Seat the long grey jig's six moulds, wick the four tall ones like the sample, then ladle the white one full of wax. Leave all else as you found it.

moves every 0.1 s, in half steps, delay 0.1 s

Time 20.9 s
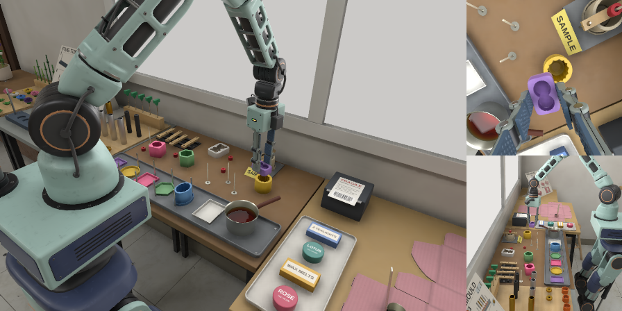C531 R519626454501600500575500566037e483491405

R395500530500532502500
R397500528500532502500
R397500528500532500500
R395500528500534500500
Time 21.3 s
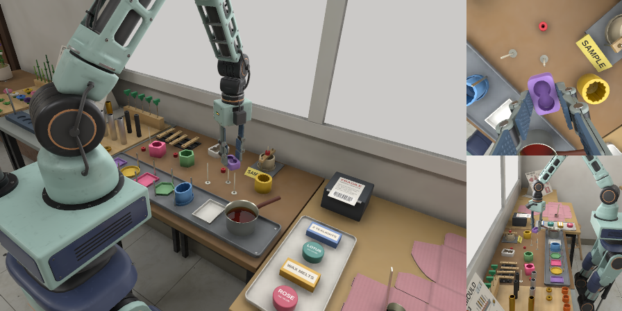C531 R499626459501600500588500548037e474488410

R393500531500534502500
R395500528500532502500
R397500530500532500500
R395500530500532500500
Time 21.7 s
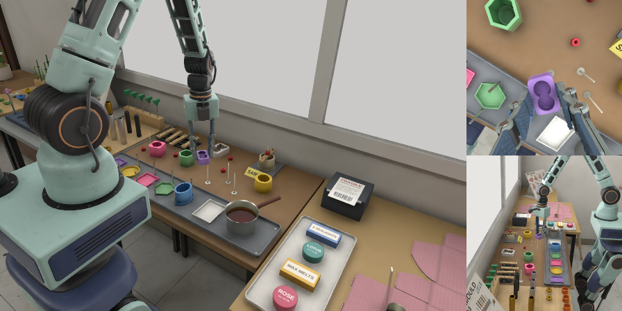C531 R476626466500600500597500525037e461484417

R395500530500532502500
R393500529502534502500
R395500528502534500500
R395500530500532500500
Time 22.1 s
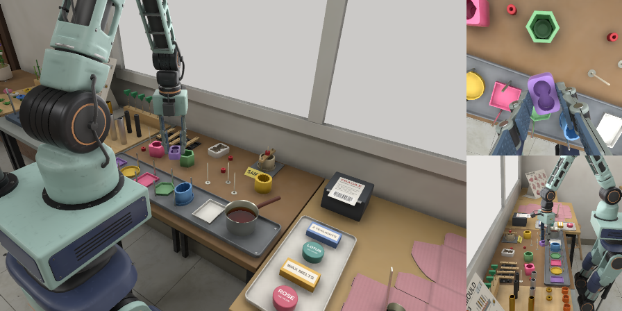C531 R452626472500600500600500501037e448483422

R397500530500532502500
R397500530500532502500
R395500528500532502500
R397504528500532500500
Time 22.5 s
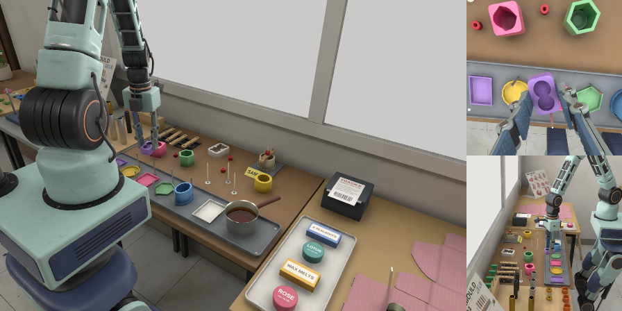C531 R427626479500600499596499473037e431485428

R397508530502532500500
R405520527502528500500
R420536521502524502500
R442552517502518502500
